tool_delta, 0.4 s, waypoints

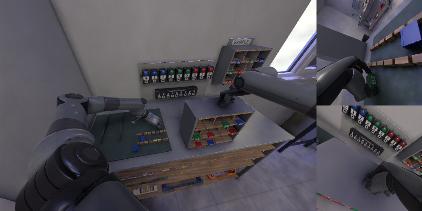R 357 365 451, -2 99 -16, -6 16 99, 0, tips 37 65 99, 25 45 63, 6 40 65, -13 37 59. L -4 616 545, 33 87 36, -84 9 54, 19, tips 17 -21 123, 25 -68 124, 6 -44 71, -13 -40 62. Base. Head 37 38. Camera 645, 0 61 79, 100 0 0

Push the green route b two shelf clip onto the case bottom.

R496501525506498500500t499486515i500500501m500500500r500500501 L495500498500501500485t501494499i500505499m500500495r500499497 B500500500
